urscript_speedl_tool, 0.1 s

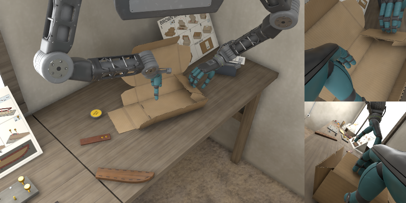R 231 873 1153, -40 88 -25, -76 -47 -45, 52, tips 15 13 124, 21 80 126, 4 81 125, -12 81 121. L 33 824 1049, 9 99 -8, -12 -7 -99, 87, tips 16 4 124, 21 -98 125, 4 -98 125, -12 -99 122. Base. Camera 966, 1 65 76, 100 -1 0

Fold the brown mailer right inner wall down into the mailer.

speedl(in_tool([0.000, 0.000, 0.000, 0.00, 0.00, 0.00]), a=5) # right
rq_move(118) # right
set_thumb([0.000, 0.000, 0.000]) # right
set_index([0.000, 0.000, 0.000]) # right
set_middle([0.000, 0.000, 0.000]) # right
set_ring([0.000, 0.000, 0.000]) # right
speedl(in_tool([0.124, 0.011, 0.027, -0.41, -0.04, -1.04]), a=5) # left
rq_move(23) # left
set_thumb([0.000, 0.000, 0.000]) # left
set_index([0.000, 0.000, 0.000]) # left
set_middle([0.000, 0.000, 0.000]) # left
set_ring([0.000, 0.000, 0.000]) # left
set_base([0.000, 0.000, 0.00])
